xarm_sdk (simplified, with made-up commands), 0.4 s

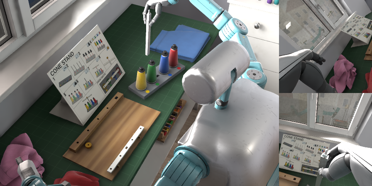R 639 -379 1107, 2 51 -86, 100 -3 0, 7, tips 16 35 124, 24 57 125, 7 57 125. L 515 459 996, 34 -14 -93, -88 31 -36, 96, tips 15 12 123, 21 -106 124, 4 -106 125. Base. Camera -173 812 2034, 43 -59 -69, -81 -59 0
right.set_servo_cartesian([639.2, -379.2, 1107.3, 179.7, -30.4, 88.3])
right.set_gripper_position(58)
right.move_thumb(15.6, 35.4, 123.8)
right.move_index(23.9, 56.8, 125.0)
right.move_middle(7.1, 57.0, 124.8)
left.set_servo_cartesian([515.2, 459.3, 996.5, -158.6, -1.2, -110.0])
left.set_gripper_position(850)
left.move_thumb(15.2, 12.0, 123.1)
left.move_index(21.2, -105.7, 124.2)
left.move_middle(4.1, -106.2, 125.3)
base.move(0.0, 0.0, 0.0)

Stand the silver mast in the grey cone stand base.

right.set_servo_cartesian([624.6, -438.8, 1035.1, 180.0, -30.3, 84.0])
right.set_gripper_position(0)
right.move_thumb(17.5, 55.8, 115.4)
right.move_index(21.9, 47.1, 121.4)
right.move_middle(6.0, 47.2, 120.2)
left.set_servo_cartesian([515.2, 459.3, 996.1, -158.7, -1.2, -110.0])
